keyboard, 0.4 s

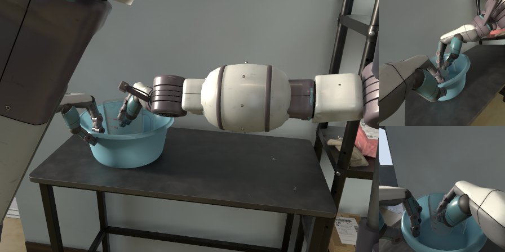R -175 373 876, -55 79 28, 2 -32 95, 3, tips 22 45 153, 31 66 155, 6 69 154. L -245 400 814, 37 92 12, -45 29 -84, 0, tips 21 -45 153, 31 -64 154, 6 -67 154. Camera 502, 1 41 91, 100 -2 0

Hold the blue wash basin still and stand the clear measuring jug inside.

R> z13 thumb 0 -7 0 index -1 11 -1 middle 0 6 0 L> thumb 1 -1 0 index 0 1 0
